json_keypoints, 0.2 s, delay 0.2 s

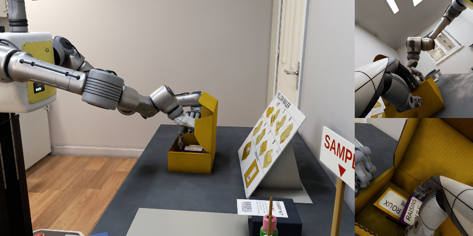R 700 32 811, 0 8 -100, 100 -6 0, 73, tips 11 7 134, 25 96 135, 7 97 136, -12 97 131. L 670 163 829, -4 -81 -58, 4 58 -81, 25, tips 15 -31 135, 25 -71 135, 6 -73 135, -11 -71 131. Base. Camera 796 -1256 1275, -12 96 -26, 99 12 -1
{"right": {"points": [699.4, 23.0, 930.9, 653.3, 35.0, 811.2, 746.5, 29.6, 811.2], "thumb": [11.5, 7.0, 133.8], "index": [24.6, 96.4, 135.4], "middle": [7.0, 96.8, 135.9], "ring": [-11.9, 96.9, 131.4]}, "left": {"points": [675.0, 260.9, 899.1, 670.7, 176.3, 811.2, 669.1, 150.4, 847.6], "thumb": [15.3, -31.1, 134.7], "index": [25.0, -70.9, 135.4], "middle": [6.2, -73.0, 135.2], "ring": [-11.3, -71.4, 131.4]}, "base": [0.0, 0.0, 0.000]}

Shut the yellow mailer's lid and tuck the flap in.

{"right": {"points": [699.5, 23.0, 930.8, 645.2, 35.6, 811.3, 754.5, 29.2, 811.1], "thumb": [9.9, -2.6, 133.8], "index": [24.7, 103.3, 135.5], "middle": [6.1, 103.9, 135.2], "ring": [-11.0, 104.6, 131.5]}, "left": {"points": [674.9, 259.5, 892.2, 670.0, 171.6, 809.1, 669.0, 153.1, 834.7], "thumb": [15.1, -30.9, 134.1], "index": [24.2, -69.4, 135.3], "middle": [6.4, -67.6, 135.0], "ring": [-11.4, -72.0, 131.4]}, "base": [0.0, 0.1, 0.000]}
